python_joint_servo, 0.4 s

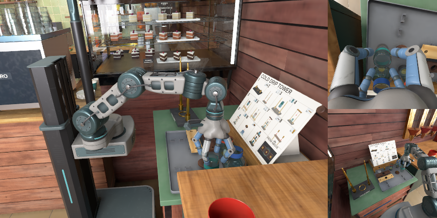R joints 100 -81 44 55 -1 81 -71, 499 -327 116, 0 0 -100, 61 79 0, 68, tips 0 -43 158, 44 0 157, 0 43 158, -43 0 158. Torso joints 473. Camera 300 -1021 625, 3 91 -41, 100 -6 -4
arm.servo_j([1.750, -1.411, 0.775, 0.953, -0.019, 1.419, -1.236])
arm.gripper.move(0.068)
arm.move_thumb(0.000, -0.043, 0.158)
arm.move_index(0.044, 0.000, 0.157)
arm.move_middle(0.000, 0.043, 0.158)
arm.move_ring(-0.043, 0.000, 0.158)
torso.move(0.473)

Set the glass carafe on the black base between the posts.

arm.servo_j([1.775, -1.440, 0.807, 0.997, -0.013, 1.342, -1.239])
arm.move_thumb(0.000, -0.043, 0.157)
arm.move_index(0.044, 0.000, 0.158)
arm.move_middle(0.000, 0.044, 0.158)
